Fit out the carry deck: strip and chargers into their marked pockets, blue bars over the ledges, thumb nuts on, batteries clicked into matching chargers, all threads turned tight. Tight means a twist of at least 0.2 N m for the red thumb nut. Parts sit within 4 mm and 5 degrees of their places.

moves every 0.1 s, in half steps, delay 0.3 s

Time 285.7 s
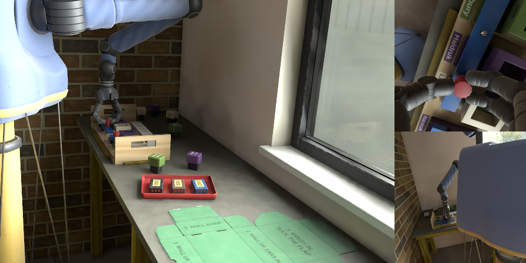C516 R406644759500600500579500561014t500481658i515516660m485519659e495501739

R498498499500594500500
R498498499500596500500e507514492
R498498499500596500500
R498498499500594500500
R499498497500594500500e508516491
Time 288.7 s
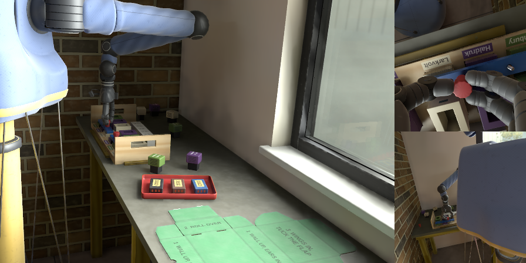C516 R407645759500600501501499600014t500481658i515516659m485519659e503522730

hold
R500494500500498500500t500510495i500493497m500490496
R502490501500496500500t500502499i500498499m500497499
R501490503500490500500t500499500i500501500m500501500
R501490503500480500500t500498499i500502499m500502499
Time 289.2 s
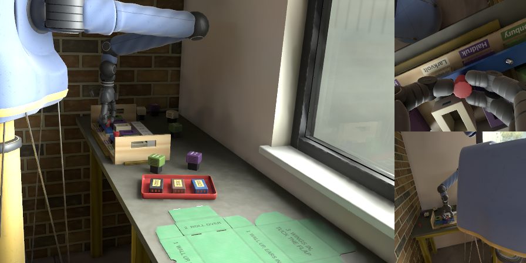C516 R407645759500600501508499600014t500481658i515516659m485519659e503522730

R502490501500450500500t500498499i500503499m500504499e506486494
R502494501500420500500t500498499i500503499e505484496
R499496502500406500500i500503499m500502500
R497496501501404498500
R498498499501406498500i500501500e502488501
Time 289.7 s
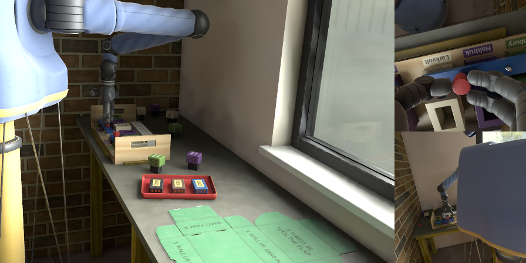C516 R407644759499600500480500598021t500477658i515520660m485521659e503520730

R497498501500406500500
R496498500500406500500i500501501m500500501
R496498500500406500500m500501501e502490501
R497498501500406500500t500499501i500501501
R497496501500406500500i500501500e502488501
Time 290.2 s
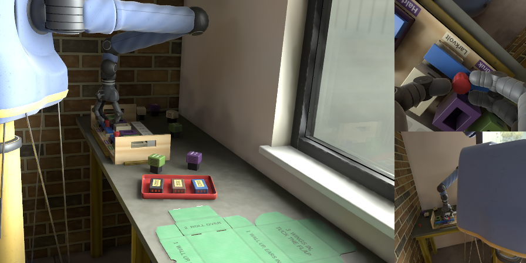C516 R407643760500600500414500552024t500476658i515522659m485523659e502517731

R497498498500406500500
R497498498502406501500e499486502
R496498500502406501500
R496496500500406500500
R498498499501406498500e499488502
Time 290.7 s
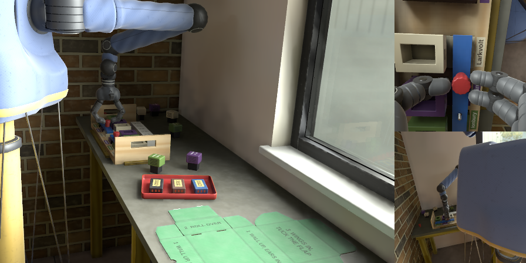C516 R407644760500600499410499456026t500475659i515523660m485523660e501514732

R498498499503406499500
R496498500500406500500
R495498497500406500500e500488500
R495496497500406500500
R497496498500406500500
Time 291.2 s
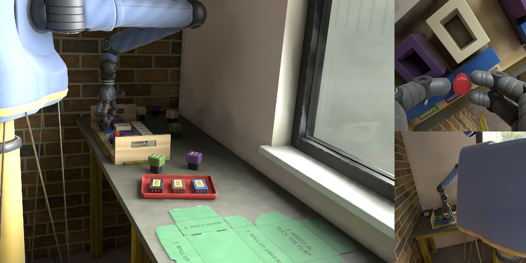C516 R407644760500600500479500402026t500475659i515523660m485523660e500511734

R498498499500406500500e501492498
R498498496502406501500
R497498498502406501500e497486501
R497498498501406498500
R497498498501406498500
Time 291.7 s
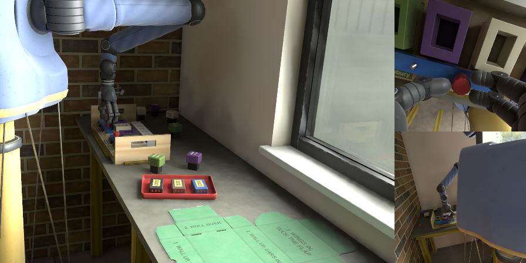C516 R407643760500600499557499418026t500475659i515523660m485523660e498507736

R498498496500406500500e502488497
R498496499500406500500
R498496499500406500500
R499498497500406500500e502488497
R499498497500416500500
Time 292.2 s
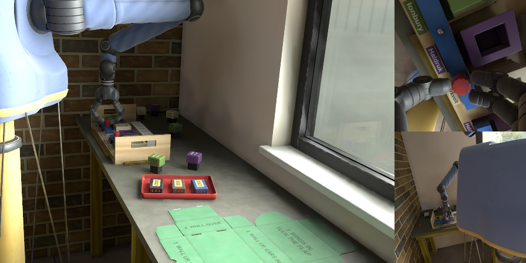C516 R407644760501600500600499504026t500475659i515523660m485523660e496503737

R497496498500452500500
R497498498500484500500
hold
hold
R498498499500502500500t500506500i500495500m500495500
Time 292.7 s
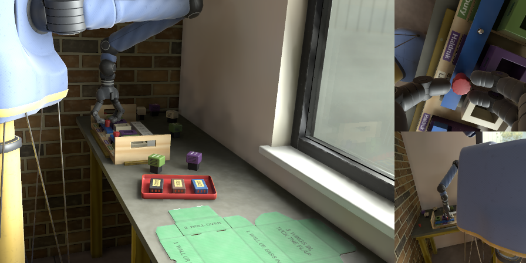C516 R407643759500600500576500565026t500475659i515523660m485523660e495500738

R498500499500504500500
R498500499500510500500
R498498499500520500500t500500499i500500499m500500499
R498498499500548500500t500506495i500495497m500496497
R497500501500580500500t500513492i500490495m500491495e506510494
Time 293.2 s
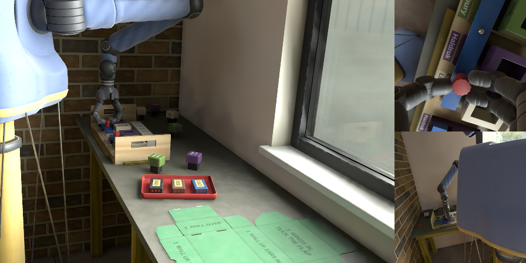C516 R407644759500600500577500564019t500478659i515520660m485520660e496501738

R497498501500592500500t500516491i500488494m500489495
R497496501500594500500t500514492
R497496501500596500500t500515493i500489495m500490496
R499496502500596500500t500514493e508514491
R499496502500594500500t500513494i500490496
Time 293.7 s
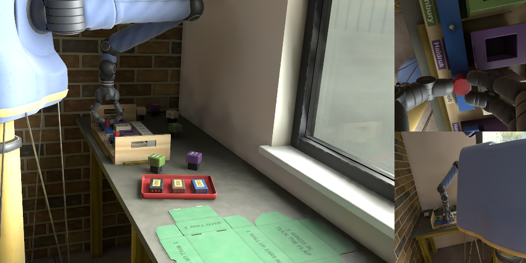C516 R407644759500600500599500516016t500480658i515518659m485517658e496503737

R500496500500594500500t500512494i500491496m500491497e509514489
R500498500500596500500t500510495i500492496m500492497
R500498500500596500500t500509495m500493497e508514491
R500498500500596500500t500509496i500493497m500494497
R501498498500594500500t500508496i500494497
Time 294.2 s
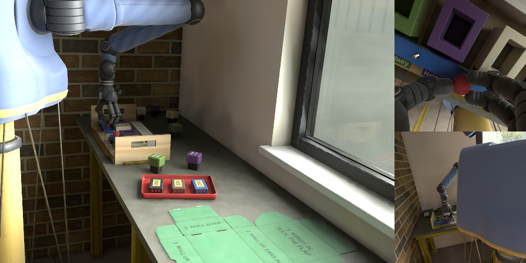C516 R406644760500600500567500426015t500480658i515518660m485517659e498507736

R501498498501594498500
R501498498501594498500m500495497
R499498497500596500500e510508492
R499498497500596500500t500507497
R499496497500594500500
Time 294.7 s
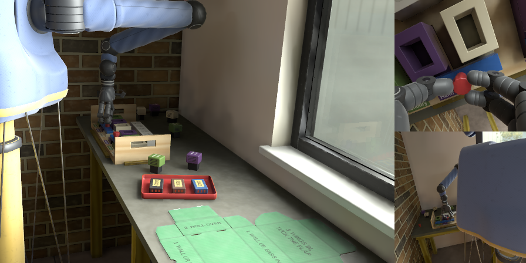C516 R407644760500600500483500401016t500480658i515518660m485517659e499511734

R499496497500594500500e512512488
R498498496498594499500
R498498496498596499500
R498496496500596500500e511514486
R498496496500594500500
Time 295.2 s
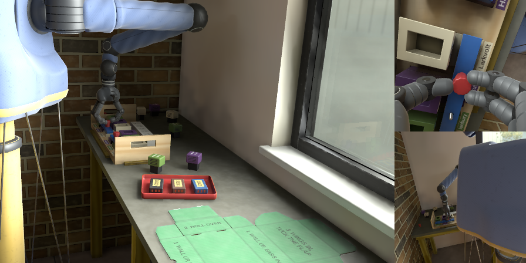C516 R407644760500600500412499453016t500480658i515518660m485518659e501514732

R498496496500594500500e507510488
R498496496500594500500
R495498497500594500500e505510491
R495496497498594499500
R495496497498594499500
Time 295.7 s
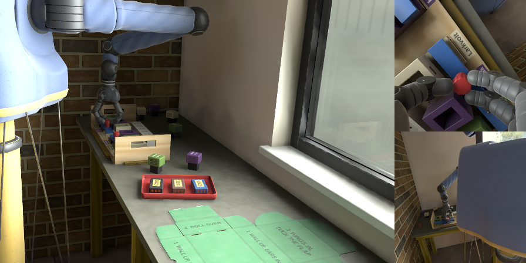C516 R408644760499600500409499541016t500480658i515519660m485518659e503517731

R495496497500594500500e509512489
R496496500500594500500
R496496500500586500500
R496498500500552500500e507504492
hold
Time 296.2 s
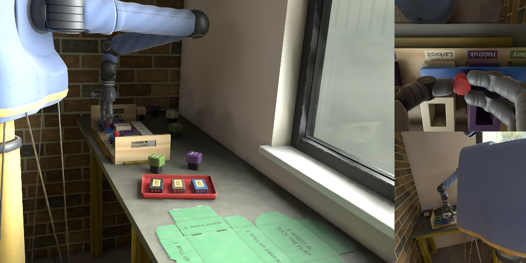C516 R407644759500600500467500595016t500480658i515519660m485518659e503520730

hold
R497496501
R497494501t500504499i500497499m500497499
R497492501500496500500t500499500i500501500m500501500
R497492501500490500500t500498500i500502500m500502500
R497494501500480500500t500497499i500503499m500503499
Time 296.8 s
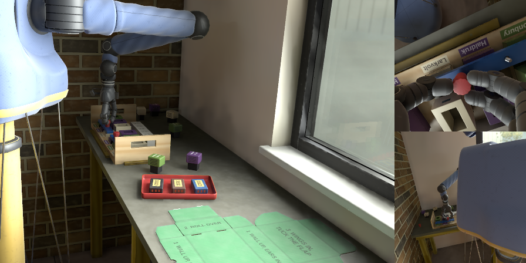C516 R407644759500600500508500600016t500480658i515518660m485517659e503521729

R497496501500450500500t500497499i500503499m500504500
R498498499500420500500e502494497
R498498499501408498500
R498498499501408498500i500501500e503490499
R497496501500406500500m500501501
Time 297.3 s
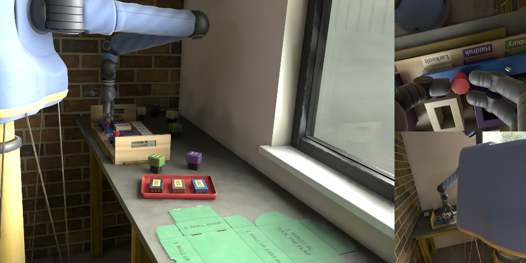C516 R407643760499600500479500598023t500475658i515522660m485521658e503521729

R497496501500406500500e501490498
R498498499500406500500m500501501
R498498499500406500500m500501501e503486499
R497498501500406500500
R495498501500406500500
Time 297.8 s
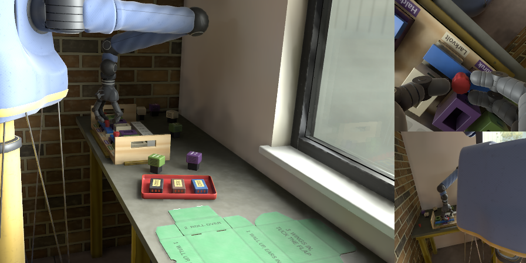C516 R407643760500600500410500544026t500474658i515523660m485522659e502518731

R496498500500406500500e499490502
R497498498502406501500
R497496498502406501500e500486500
R497496498501406498500
R497498501501406498500
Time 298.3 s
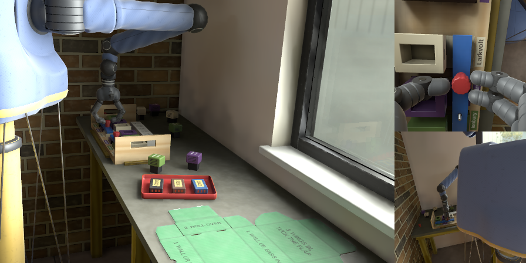C516 R407644760500600499410499456026t500474658i515523660m485523660e501515732

R496498500500406500500e500492500
R497498498500406500500
R497498498500406500500e500490500
R497498498502406501500
R497496498502406501500e497486501
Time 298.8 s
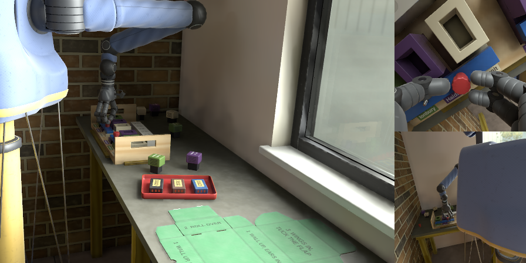C516 R407644760500600499470499404026t500474658i515523660m485523660e500511734

R497496498500406500500
R497498498500406500500
R497500498500406500500e501492498
R497498498502406501500
R498496496502406501500e498486499
